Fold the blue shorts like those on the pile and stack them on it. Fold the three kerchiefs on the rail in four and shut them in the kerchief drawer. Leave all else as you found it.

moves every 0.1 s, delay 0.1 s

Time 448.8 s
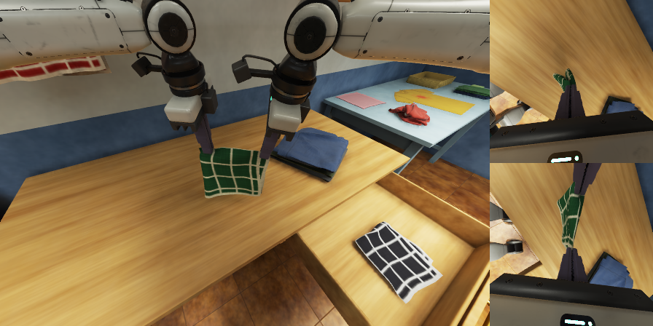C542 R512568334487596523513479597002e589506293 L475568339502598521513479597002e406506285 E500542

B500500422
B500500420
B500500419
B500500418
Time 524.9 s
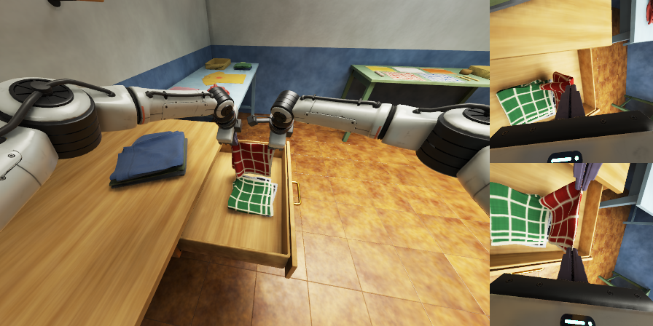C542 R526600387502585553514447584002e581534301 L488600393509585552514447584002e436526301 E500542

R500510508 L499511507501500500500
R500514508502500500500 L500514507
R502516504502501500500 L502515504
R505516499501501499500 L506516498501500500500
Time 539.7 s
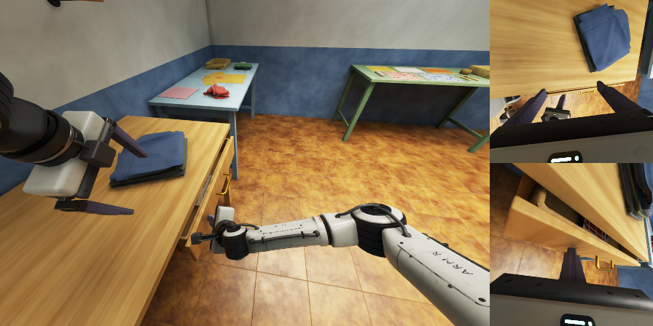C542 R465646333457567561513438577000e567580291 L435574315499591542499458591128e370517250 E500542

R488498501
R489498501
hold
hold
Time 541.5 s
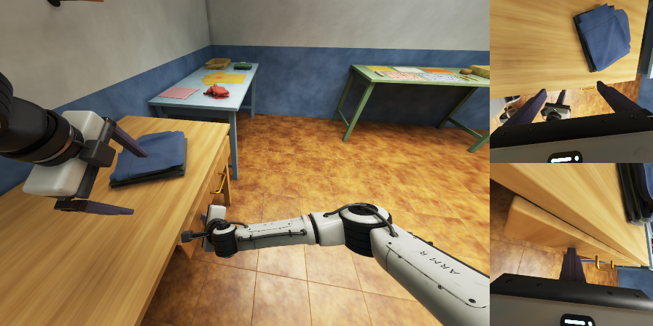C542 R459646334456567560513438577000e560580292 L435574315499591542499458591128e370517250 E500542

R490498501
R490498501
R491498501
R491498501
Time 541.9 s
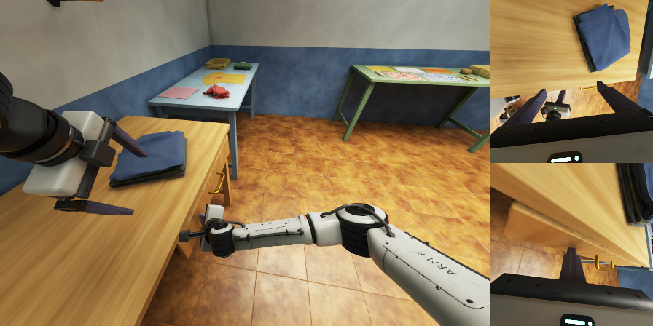C542 R457646334456567560513438577000e559580292 L435574315499591542499458591128e370517250 E500542

R491498501
R491498501
R491498501
R490498501
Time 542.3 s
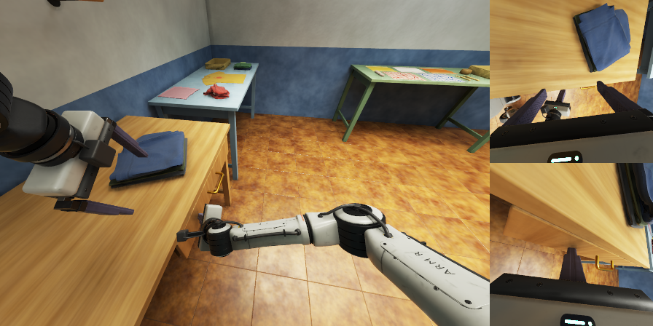C542 R456646335456567560513438577000e558580291 L435574315499591542499458591128e370517250 E500542

R490498501
R490498501
R491498501
R491498501
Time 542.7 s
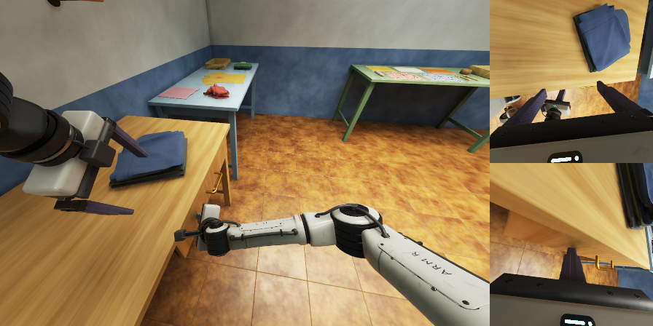C542 R454646335456567560513438577000e556580291 L435574315499591542499458591128e370517250 E500542

R491498501
R491498501
R490497501
R490497501
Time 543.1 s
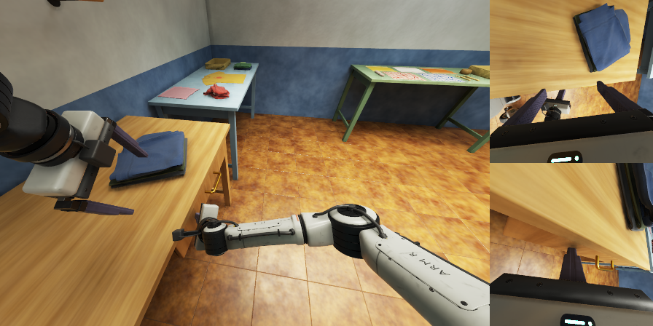C542 R453646335456567560513438577000e555581291 L435574315499591542499458591128e370517250 E500542

R488497501
R499500500500500500500
R499499500500499501500
hold
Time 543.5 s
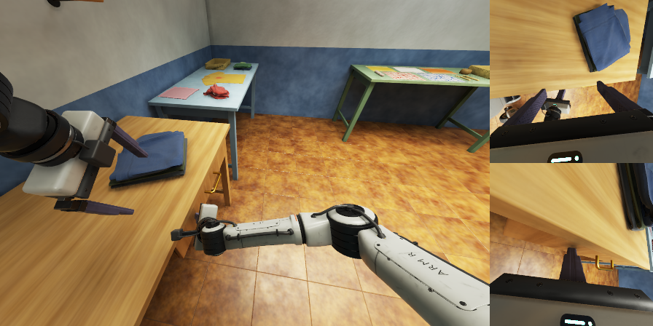C542 R453646335458567561512438578000e554580291 L435574315499591542499458591128e370517250 E500542

hold
hold
hold
R504495496500499503500
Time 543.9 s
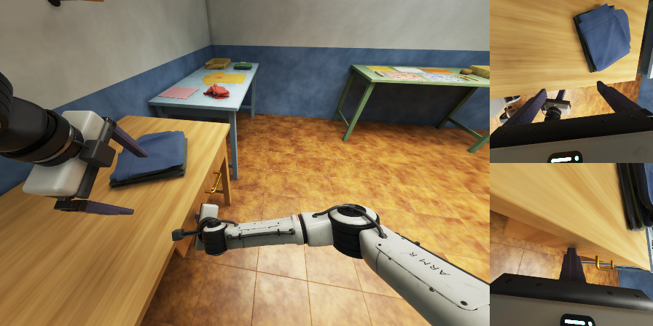C542 R453646335457567560512438578000e555581291 L435574315499591542499458591128e370517250 E500542

R510491492
R518488488501499502500
R522483485501499501510
R525481485499500500509
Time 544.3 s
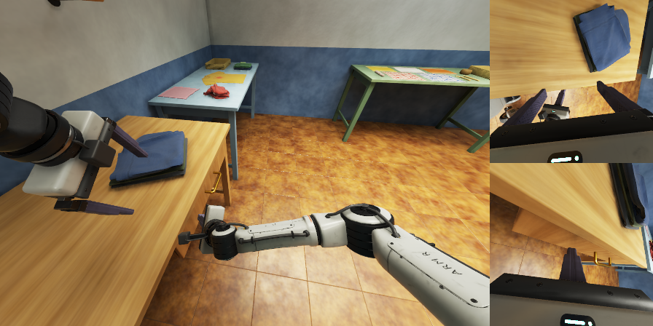C542 R459641331454565560513438577000e562581291 L435574315499591542499458591128e370517250 E500542

R526480487498501499522e524489504
R525478489498502498500e519486505
R524477490498503497525e516485505
R524476491498504496500
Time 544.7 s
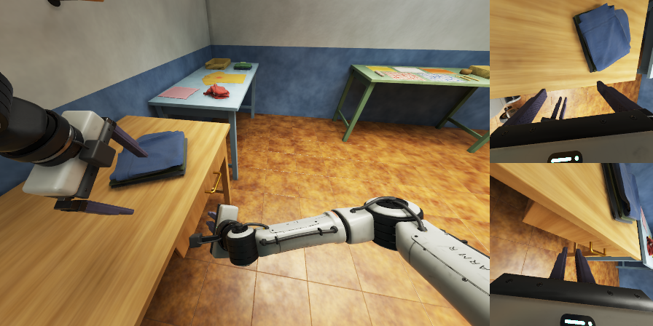C542 R470632325456567559513440579031e573576293 L435574315499591542499458591128e370517250 E500542

R524476492497504496513
R524475493497503496500
R524474494497503496518
R524474495497503495500
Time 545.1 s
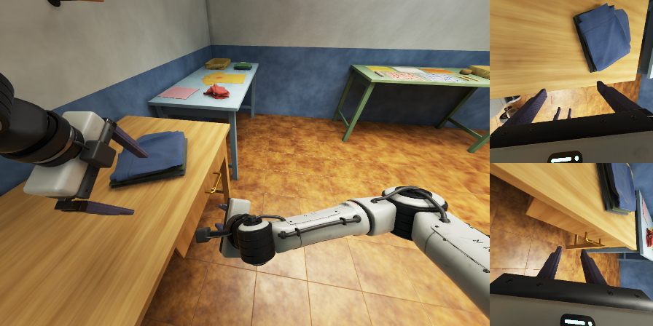C542 R481621321463572559514442580058e579570295 L435574315499591542499458591128e370517250 E500542

R524475496497504495518
R524475496498504494500
R524474496498504494517e506479506
R523473497497504494500e507477506
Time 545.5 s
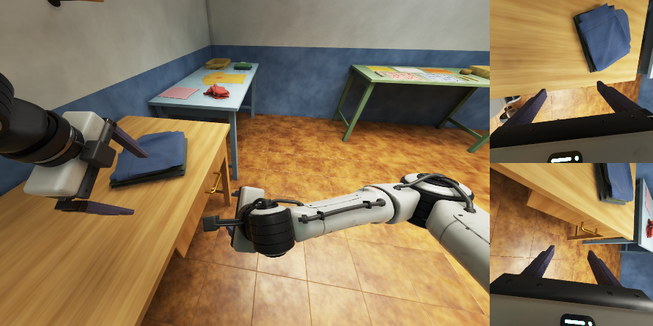C542 R491610319471577558514444582095e583563296 L435574315499591542499458591128e370517250 E500542

R523473498497504495517
R523473499497504495500
R523475499498504494509
R518479499498503495500
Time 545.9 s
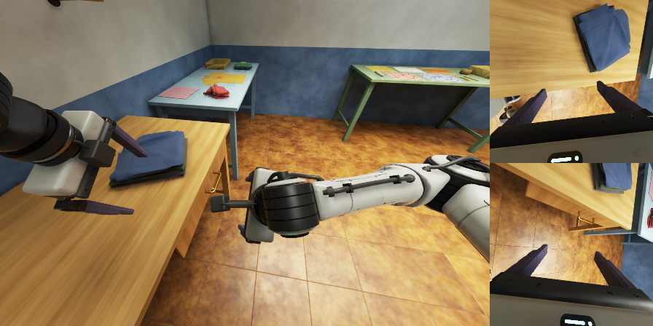C542 R501598319481581556514446583128e587553298 L435574315499591542499458591128e370517250 E500542

R512485500498503497500
R507492500
hold
hold
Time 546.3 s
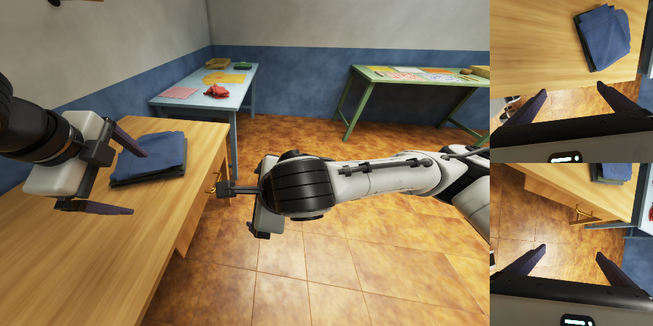C542 R506592318486583555515447584128e588549298 L435574315499591542499458591128e370517250 E500542

hold
hold
hold
hold
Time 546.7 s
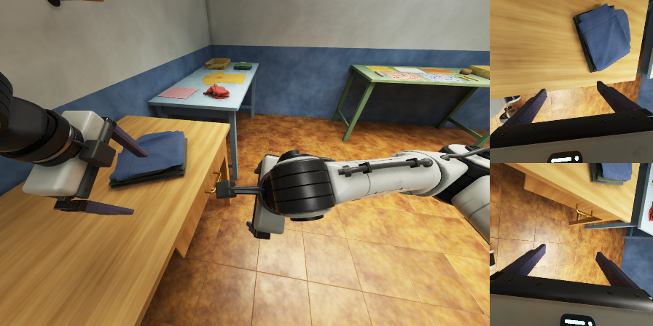C542 R506592318486582555515447584128e588549298 L435574315499591542499458591128e370517250 E500542

hold
hold
hold
hold
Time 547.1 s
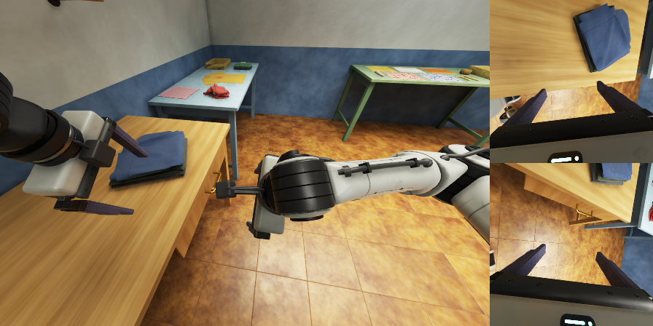C542 R506592318486582555515447584128e588549298 L435574315499591542499458591128e370517250 E500542

done
